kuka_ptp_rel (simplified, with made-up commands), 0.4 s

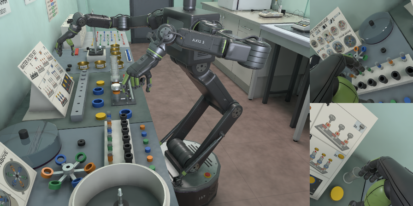R joints 67 60 -56 82 54 -73 39, 589 -438 950, -1 0 -100, 94 -35 -1, 56, tips 15 11 124, 21 82 126, 4 83 125, -12 83 121, -28 85 110. L joints 99 83 -87 120 74 -70 40, 443 351 1015, 0 0 -100, -100 1 0, 62, tips 15 -8 124, 24 -85 126, 6 -86 125, -10 -40 66, -22 -39 59. Torso joints 391. Base. Camera 747 1131 1409, -38 -80 -47, -90 43 1

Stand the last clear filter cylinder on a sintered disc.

R: PTP_REL {A1 5.08, A2 -12.28, A3 -3.64, A4 -25.84, A5 -4.31, A6 6.20, A7 -2.46}
L: PTP_REL {A1 0.04, A2 0.13, A3 0.04, A4 0.17, A5 0.01, A6 -0.04, A7 0.03}
L: GRIP(62.0)
